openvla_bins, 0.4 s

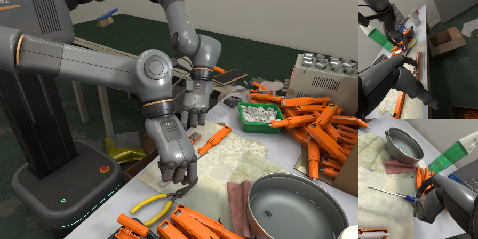R -9 121 508, -12 82 57, 50 54 -67, 1, tips 17 33 107, 25 56 109, 6 45 63, -14 43 57. L 32 23 697, -2 84 54, 19 -53 83, 73, tips 33 14 121, 30 -110 121, 6 -40 65, -13 -38 59. Camera 1192, 2 -82 -57

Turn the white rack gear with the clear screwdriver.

128 128 128 128 128 128 0 128 128 128 128 128 128 128 128 128 128 128 128 125 129 128 128 128 128 195 128 128 128 128 128 128 128 128 128 128 128 128
